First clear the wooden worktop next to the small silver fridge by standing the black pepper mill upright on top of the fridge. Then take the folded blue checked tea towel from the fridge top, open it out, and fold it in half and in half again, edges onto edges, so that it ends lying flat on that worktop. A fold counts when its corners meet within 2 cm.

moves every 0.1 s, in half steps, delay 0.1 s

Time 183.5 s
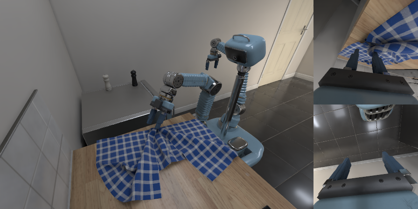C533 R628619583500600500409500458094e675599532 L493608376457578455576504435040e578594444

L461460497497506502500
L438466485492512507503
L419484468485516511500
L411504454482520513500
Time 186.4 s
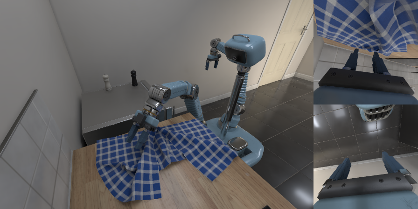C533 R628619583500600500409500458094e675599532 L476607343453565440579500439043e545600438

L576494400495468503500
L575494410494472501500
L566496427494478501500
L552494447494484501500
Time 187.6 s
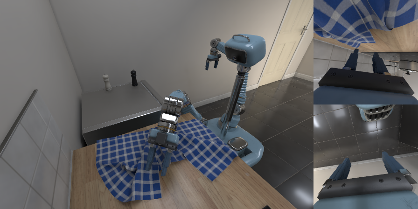C533 R628618583500600500409500458094e675599532 L497607316471561426593500463043e535608427

L491540464492508502500
L492546466494508501500
L494542478497504502500
L498532489498502501500
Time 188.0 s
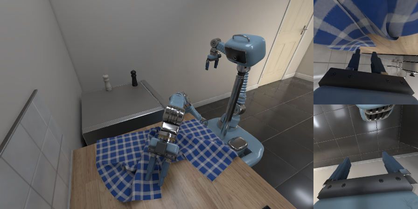C533 R628618583500600500409500458094e675599532 L496613310467557425591500459034e534609426

L502516499
L504504500500500500491
L505502497
L505502497500500500490
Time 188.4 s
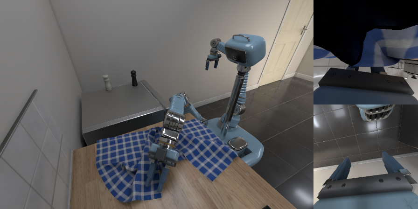C533 R628619583500600500409500458094e675599532 L495618309466556424591500459025e534609427

L507502496
L508502498502500499494
L510502494
L510502494503500501495
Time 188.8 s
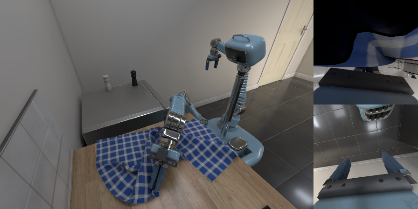C533 R628619583500600500409500458094e675599532 L496618309466556424591500459009e534609427

L510502494
L508502498
L506502499
L503500501500500500500
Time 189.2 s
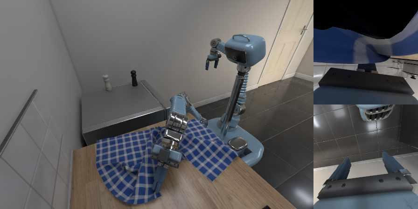C533 R628619583500600500409500458094e675599532 L498618308465556425591500458002e534609426

L493488504497502502500
L482472508490506506500
L464446514483510510500
L452430521477512516500
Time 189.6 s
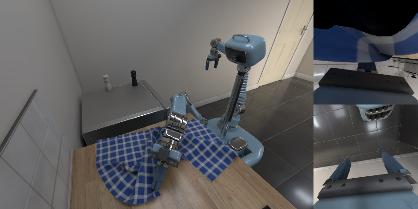C533 R628618583500600500409500458094e675599532 L496616309463553424590500457002e535608428

L436422530472516516500
L427424538470520513500
L418432545470522508500
L413440553471522503500
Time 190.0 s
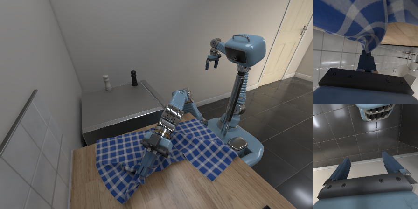C533 R628618583500600500409500458094e675599532 L485603314451536420585500448002e538604433

L406456561473524497500
L405472567476526491500
L406490573479528484500
L408504576484528480500
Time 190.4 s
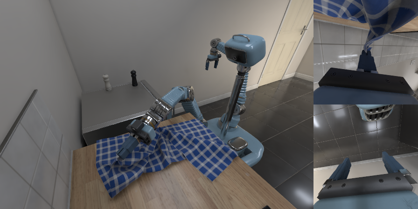C533 R628618583500600500409500458094e675599532 L464594327438522425575487435002e541602437

L415518577488526475500
L424528576491526473500
L434536573495526468500
L443540573497524467500
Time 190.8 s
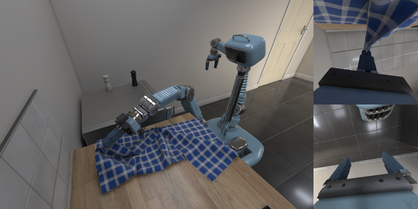C533 R628618583500600500409500458094e675599532 L450597340431527433561471426002e540602438

L453544567499522466500
L458546568502522467500
L467544563504520467500
L475542556504518470500
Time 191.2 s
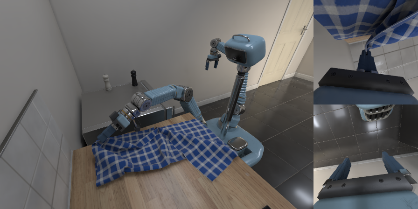C533 R628618583500600500409500458094e675599532 L439606353429541443541459419002e537603439

L484532544503514477500
L492522530504510484500
L497508515502506492500
L500502504
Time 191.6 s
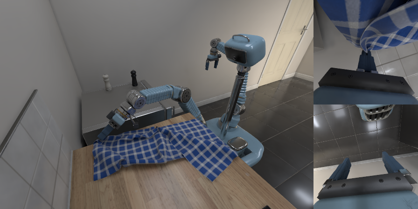C533 R628619583500600500409500458094e675599532 L435613362432554451526455414002e535604439

hold
hold
hold
hold
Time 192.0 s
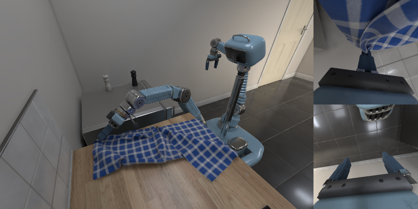C533 R628618583500600500409500458094e675599532 L435614363432555452524455414002e534604439

hold
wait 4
L502496515500504496500
L499496531498510489500
L498496540497512488500
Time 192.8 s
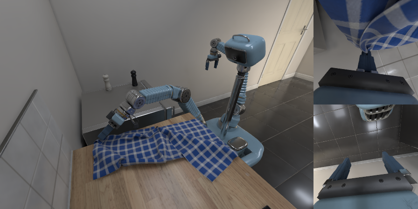C533 R628618583500600500409500458094e675599532 L435614364432556452523455414002e534604439

L498498536498512489516
L498500524
L501498513499504498526
L501496506500500500500
